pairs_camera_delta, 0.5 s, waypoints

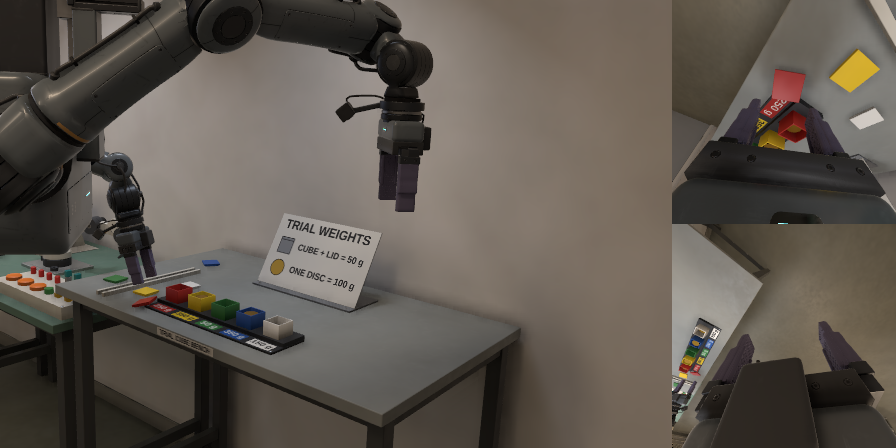R 95 -41 1077, -5 98 21, 19 21 -96, 94. L -497 135 1753, 21 97 14, 19 -18 97, 64. Base. Camera 595, 5 -98 -20

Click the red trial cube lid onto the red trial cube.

R: position x=+1 y=+1 z=+0 rotation rx=-0.1 ry=+0.0 rz=+0.0 | L: position x=-5 y=+57 z=+15 rotation rx=+0.4 ry=-1.1 rz=-0.8 | base forward=+0 left=+0 turn_left=+0.0
